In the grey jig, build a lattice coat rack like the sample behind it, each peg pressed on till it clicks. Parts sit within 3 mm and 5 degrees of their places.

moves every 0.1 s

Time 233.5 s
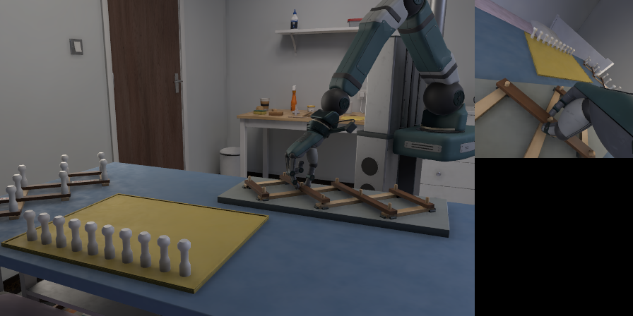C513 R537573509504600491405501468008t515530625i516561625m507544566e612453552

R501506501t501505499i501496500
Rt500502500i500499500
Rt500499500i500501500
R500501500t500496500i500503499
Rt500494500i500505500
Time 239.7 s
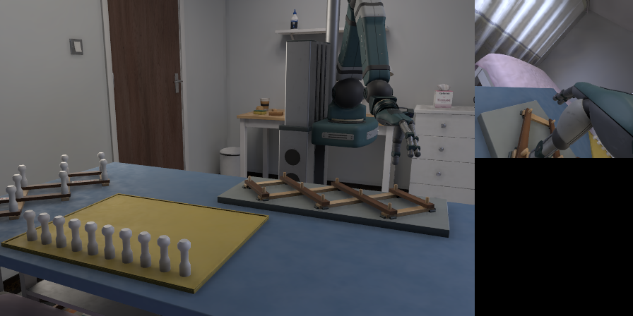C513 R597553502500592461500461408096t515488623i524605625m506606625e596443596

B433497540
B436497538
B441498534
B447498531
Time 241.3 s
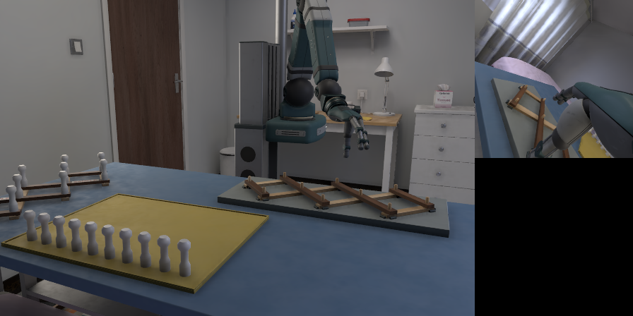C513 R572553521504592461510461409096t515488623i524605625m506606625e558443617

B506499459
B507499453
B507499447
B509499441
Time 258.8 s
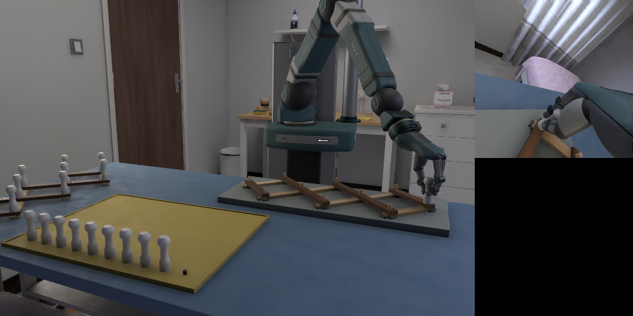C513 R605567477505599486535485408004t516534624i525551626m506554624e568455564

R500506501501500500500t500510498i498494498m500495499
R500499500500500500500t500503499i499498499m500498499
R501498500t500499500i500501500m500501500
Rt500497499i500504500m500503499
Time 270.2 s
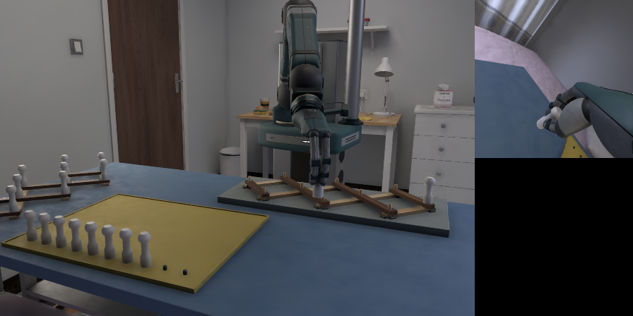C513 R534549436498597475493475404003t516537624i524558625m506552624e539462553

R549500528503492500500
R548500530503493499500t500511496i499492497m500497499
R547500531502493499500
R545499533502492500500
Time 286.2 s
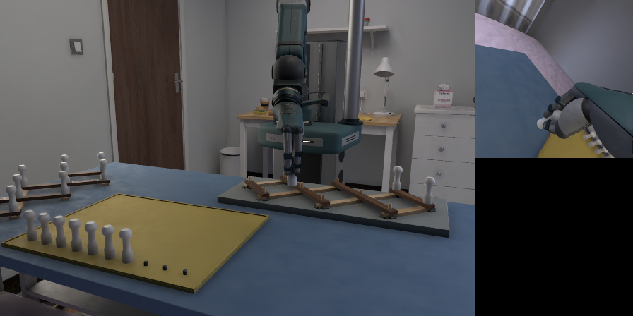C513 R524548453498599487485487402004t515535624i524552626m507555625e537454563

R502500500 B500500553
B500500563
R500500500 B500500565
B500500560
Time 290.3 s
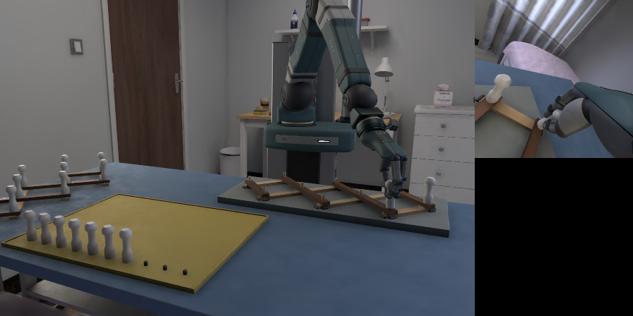C513 R579566467502599488518487402003t515535624i524552626m506555625e558454561

hold
R500503500500500500500
R500506500
R500508500t501510497i499497499m500496498
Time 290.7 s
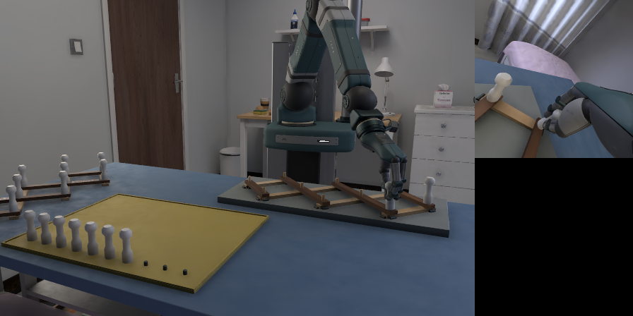C513 R579567467502599488518487403003t515535624i524552626m506555625e558455561

R500509500t501511496m500495498
R500511500t501512496i499496499
R500512500t501513495i499495498m499494497
R500513500
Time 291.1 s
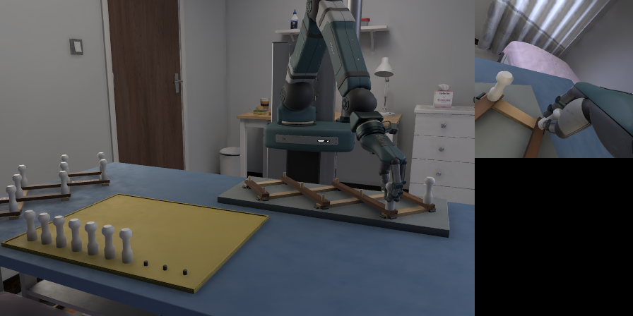C513 R579568467502599487518487403004t516535624i525552626m506555625e558455560

R500514500t501513496i498492497
hold
hold
R500506500t500506499i498497499m500497499
R500499500500500500500t500501500i500501500m500500501
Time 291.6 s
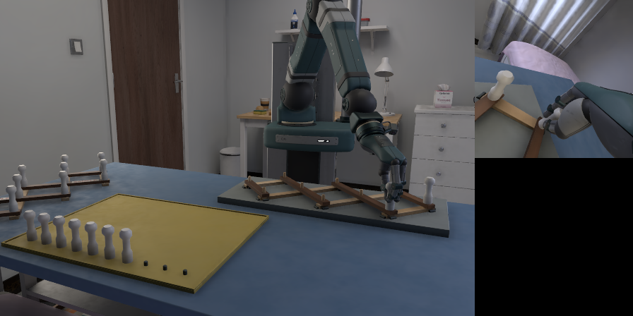C513 R579568467502599487518487403004t516535624i525552626m505555625e558455560

R500499500t500498500i500502500m500502500
R500499500t500496500i500505500m500504500
Rt500489500i500514499m500512499
Rt500484500i499519499m500513500
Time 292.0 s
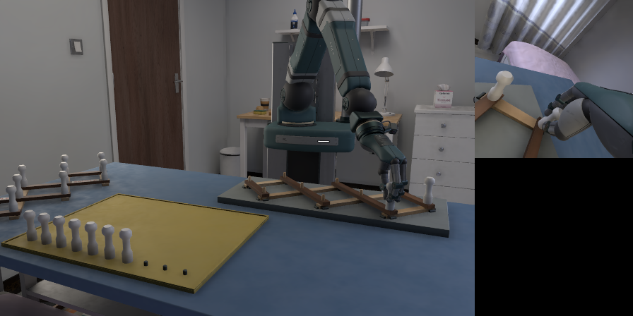C513 R579567467502599487518487403015t516530624i525558626m505561625e558455561

Rt500491500i499514499m501510500
Rt500498500i499506500
hold
R500498500i500499500
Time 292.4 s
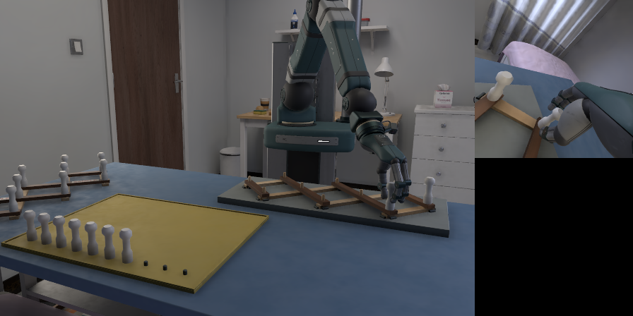C513 R579567467503599487518486403034t516522624i524572625m506571625e558455561

R500488500i500499500
R499477499
R495469495500501500500
R487468489499503500500
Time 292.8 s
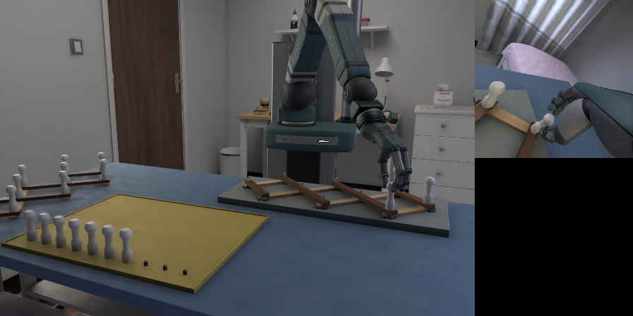C513 R579559466502599487518486403034t516523624i524571625m506571625e557452565

R475477478498505500500
R464489470498507500500
R458498466498508500500
R455500467497509500500
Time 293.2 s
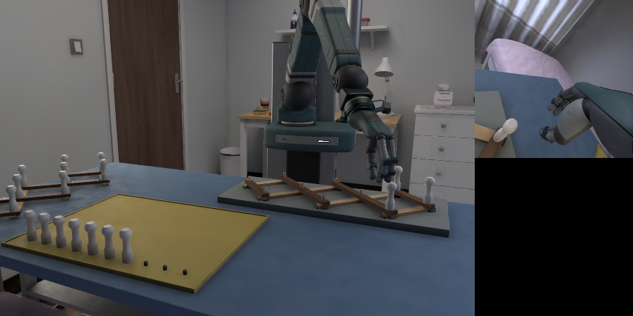C513 R566553455501599484509484402033t516523624i524571625m506571625e552453562

R453500469497509500500
R453500471497508500500
R452500473497508500500
R451500475497508500500
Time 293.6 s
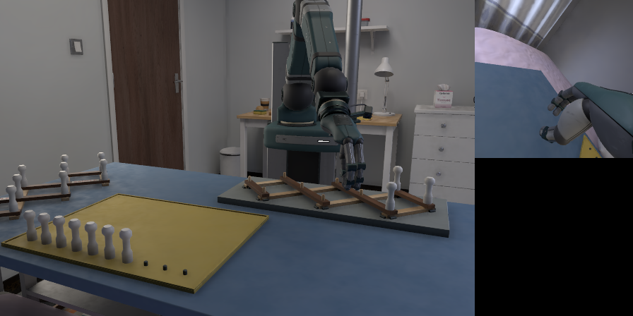C513 R547553442500598480497480402033t516523624i524571625m506571625e546459555

R449500476497508501500
R448500478497507501500
R448500480497508501500
R448500482497508500500
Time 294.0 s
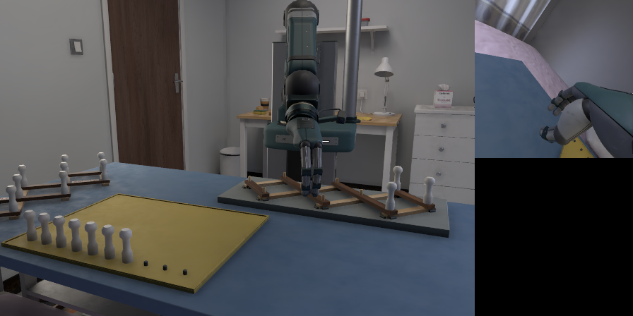C513 R526553432497597477486477404033t516523624i524571625m506571625e539465549

R447500484497508501500
R446500485497507501500
R446500487498507501500
R446500488498507501500
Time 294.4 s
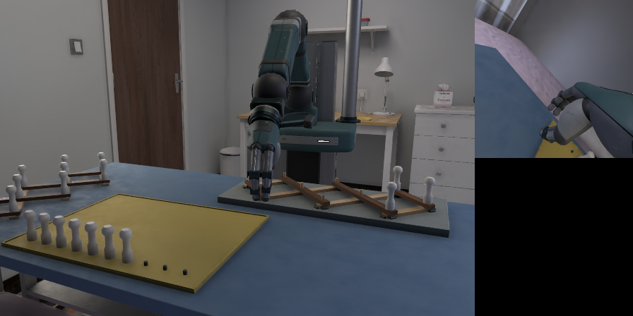C513 R503553426493597475476474407033t516523624i524571625m506571625e530473545

R445500490497507501500
R445500492497507501500
R445500494497507501500
R445500496498507501500
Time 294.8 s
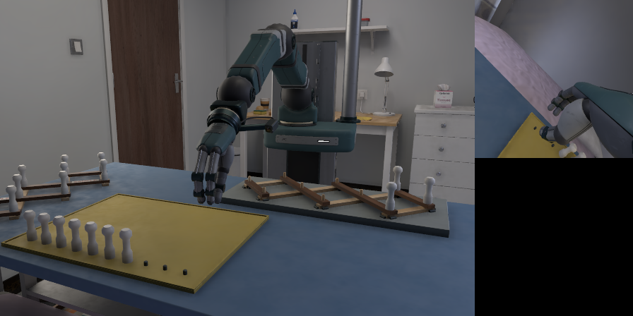C513 R481553422490596472467470410033t516523624i524571625m506571625e521482542

R445500497498507501500
R445500498497507501500
R446503500497507501500
R450506502498506501500
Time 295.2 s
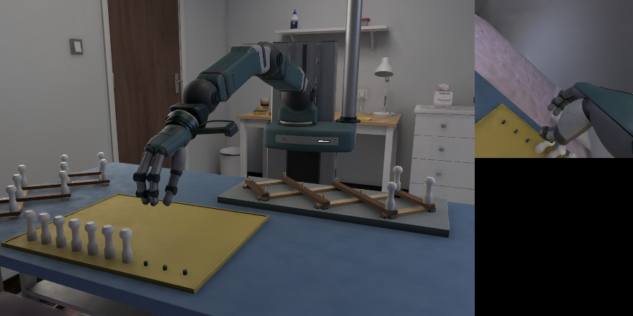C513 R458553421486595471458468415033t516523624i524571625m506571625e512495540

R459510502499505501500
R471513502499503501500
R484513501
R493511501499501501500
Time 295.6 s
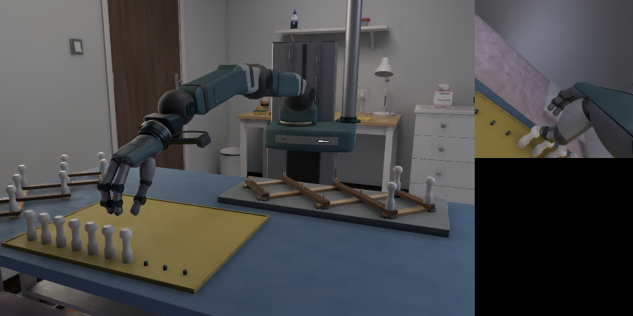C513 R445558421484594471454466418033t516523624i524571625m506571625e507509539

hold
R499502500
R500500500
hold
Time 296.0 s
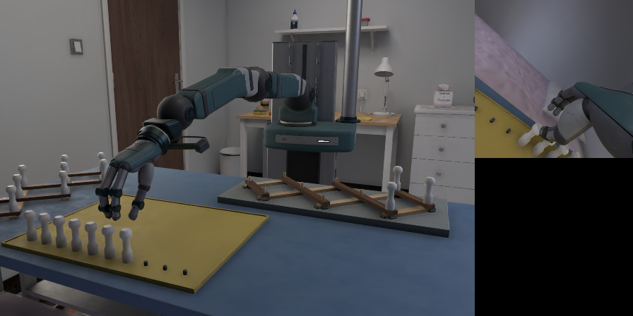C513 R445560422483594470454466418033t516523624i524571625m506571625e507509539

hold
hold
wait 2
R501499499
R501499499500500500500
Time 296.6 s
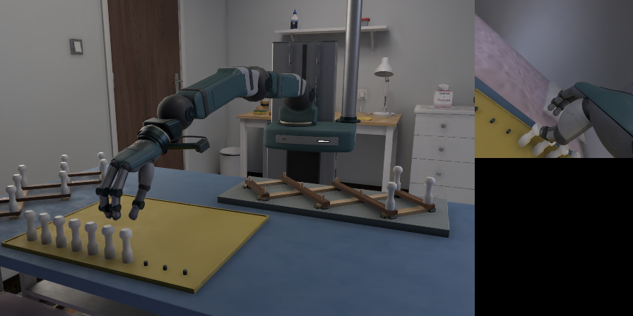C513 R445560421483594470454466418033t516523624i524571625m506571625e507509539

R500500500
hold
hold
R500508500
R500516500501500500500
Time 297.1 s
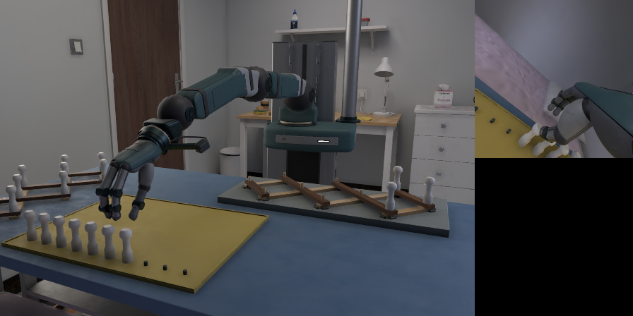C513 R445561421483594470454466418033t516523624i524571625m506571625e507510539

R501522501
R501523502
R501520502
R501518502
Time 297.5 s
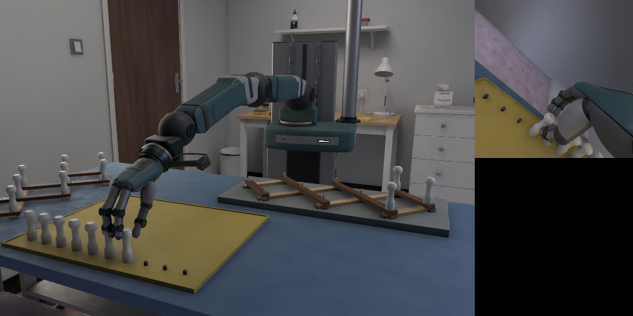C513 R445570422483594471454466418033t516523624i524571625m506571625e506514539

R501513501
R500509501
R500504500
hold
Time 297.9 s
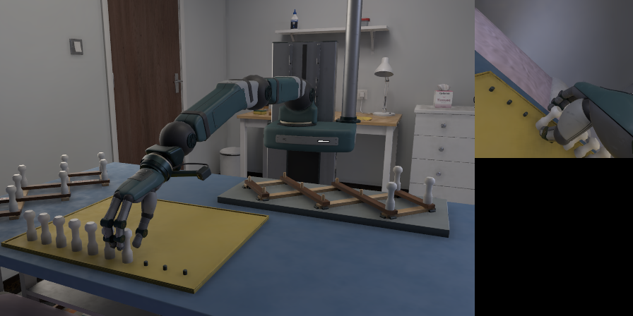C513 R445574422483594471454466418033t516523624i524571625m506571625e506515539

Rt499504500i500496500m500496500
hold
Rt500504500i500496500m500496500
Rt500503500i500496500m500496500
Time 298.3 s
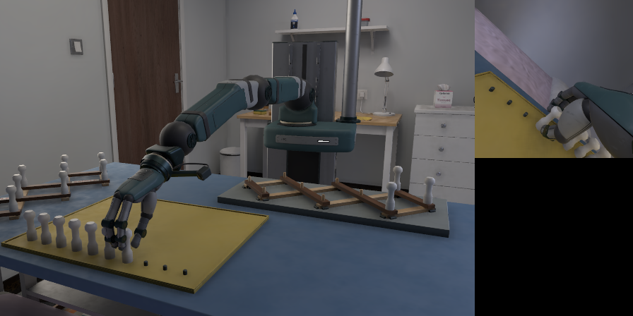C513 R445574422483594471454466418026t515526624i524567625m506567625e506515539

Rt500503500i500496500m500496500
Rt500503500i500496500m500496500
Rt500504500i500496500m500496500
Ri500496500m500496500
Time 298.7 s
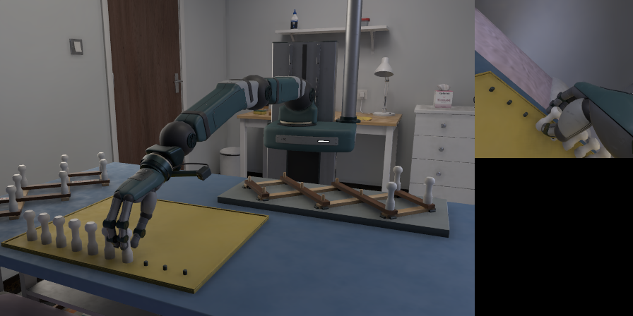C513 R445574422483594471454466418017t515530624i524562625m506562625e506515539

Rt500504500i500496500m500496500
Rt500504500i500496500m500496500
Rt500504500i500495500m500496500
Rt500504500i500495500m500495500
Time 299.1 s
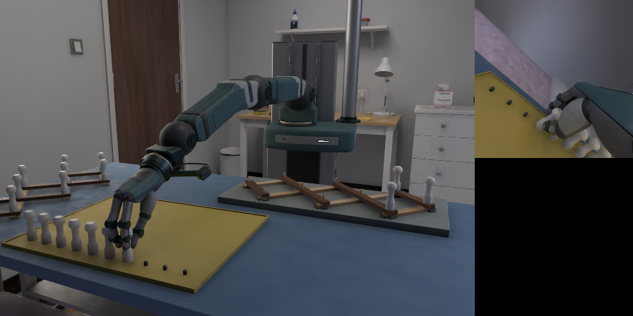C513 R445574422483594471454466418009t515534624i524557625m506557625e506515539

Rt500499500i500499500m500498500
Rt500505498i499499499m500499499
Rt501510497i499497499m500497498
Rt501512496i499496498
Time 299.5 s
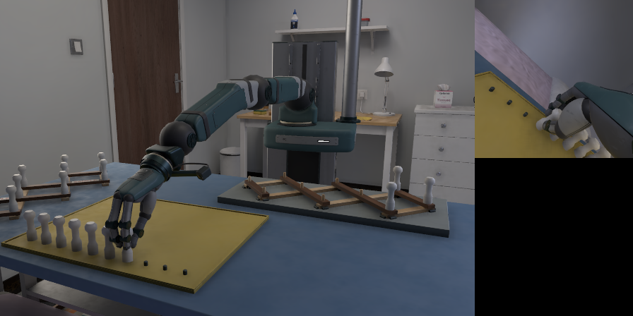C513 R445574422483594471454466418007t515535624i524556625m506556625e506515539

R500499500t501510497m499496498
R500494500t501511497i499495498m499495498
R500488500
R500482500
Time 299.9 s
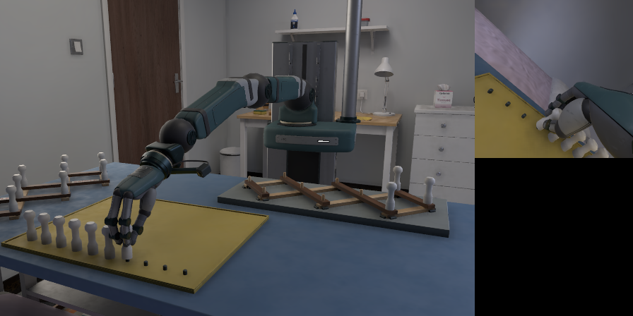C513 R445571422483594471454466418005t516536624i524555625m506556625e506513539

R500478500
R501470500m500494497
R505465501t500511496i499495498
R518462502501498499500i499494498
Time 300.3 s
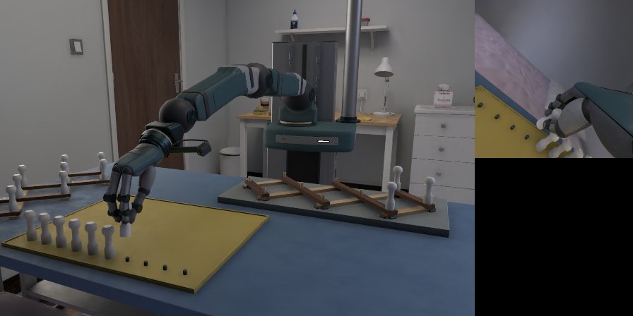C513 R446560422483594471454466418005t516536624i524556625m506556625e507505540

R532465503502496499500
R545474505502495499500
R552485507502494499500
R555494510502494499500
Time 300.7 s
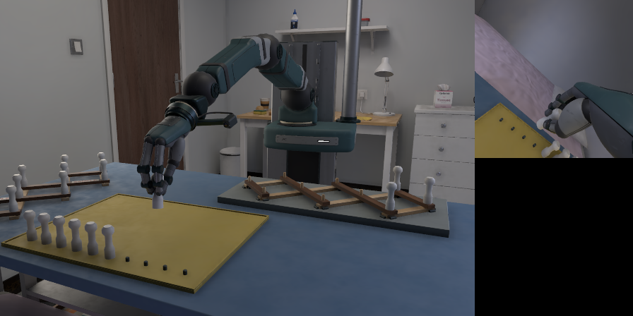C513 R463549425486595472460469414004t515536624i524555625m506555625e515485543

R556498511502493499500
R556500513502493499500
R556500514502493499500
R555500516503493499500
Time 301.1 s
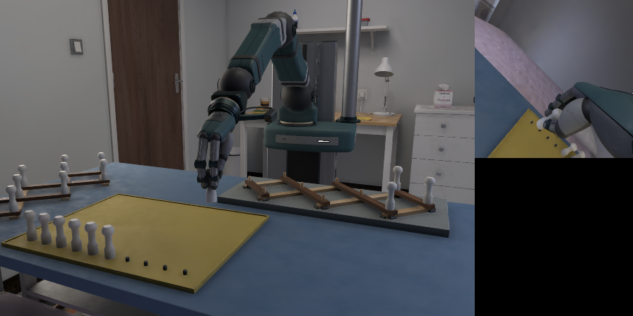C513 R486548430490596473468471410004t515536624i524555625m506555625e525471548

R554500518503493499500
R554500520503493499500
R553500521503493499500
R552500523503493499500
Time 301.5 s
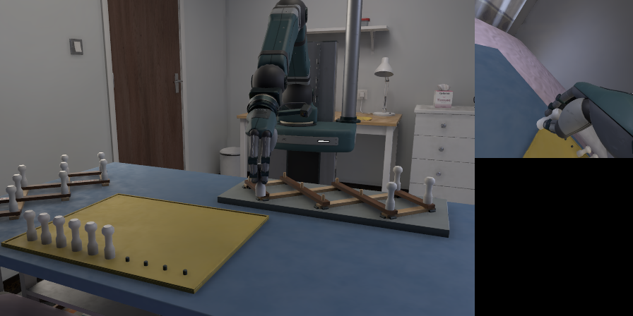C513 R508548439493597475477474406004t515536624i524555625m506555625e533461554

R552500525503493499500
R551500528503493499500
R549500529503493499500
R548500531503493499500
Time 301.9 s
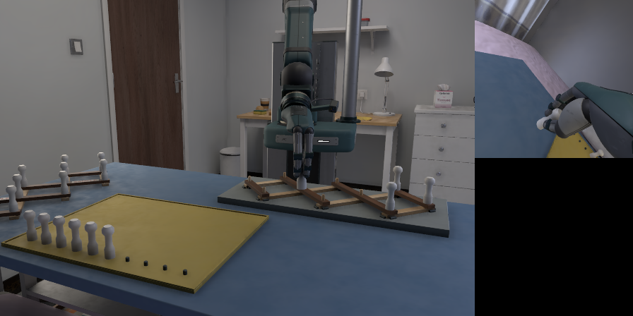C513 R529548450497597478487478403004t515536624i524555625m506555625e541453562

R547500532503492499500
R546500535503492500500
R545500537503492500500
R543499538503492499500
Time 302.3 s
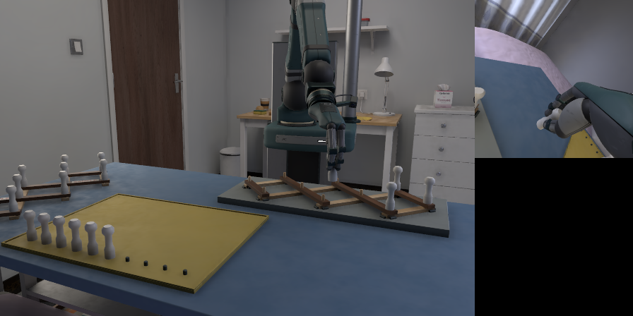C513 R548549465499598481498481402004t515536624i524555625m506555625e547447572

R541499540503492499500
R539501542503492500500
R536503542503492500500
R531509538503493500500
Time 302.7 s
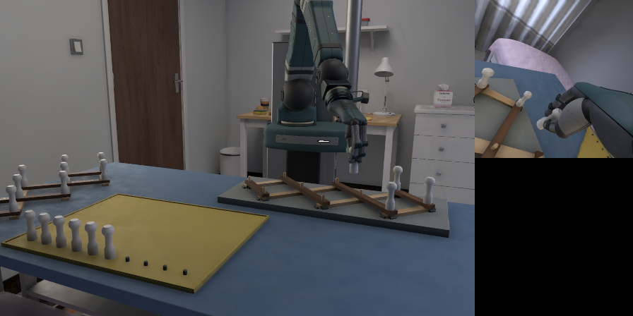C513 R563549483501599484509484402004t515536624i524555625m506555625e551442583

R525515532503494500500
R517521521502496500500
R509522511
R504519504
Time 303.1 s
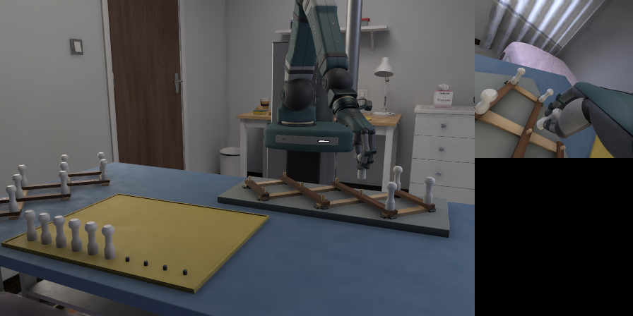C513 R570557492502599487515487402004t515536624i524555625m506555625e552441584

R502513501
hold
R500501500500500500500
R500500500
hold
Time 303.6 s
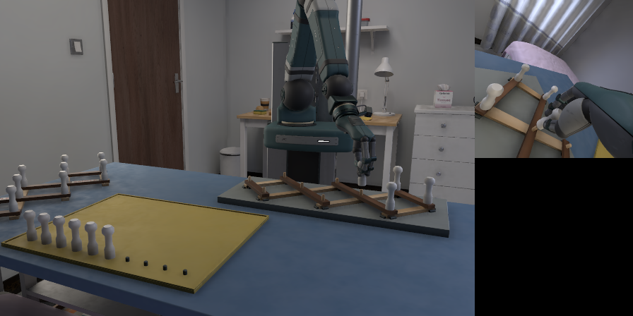C513 R571560493502599487516487402004t515536624i524555625m506555625e553442581

R500501500
R500505500
R499509500
R499509499
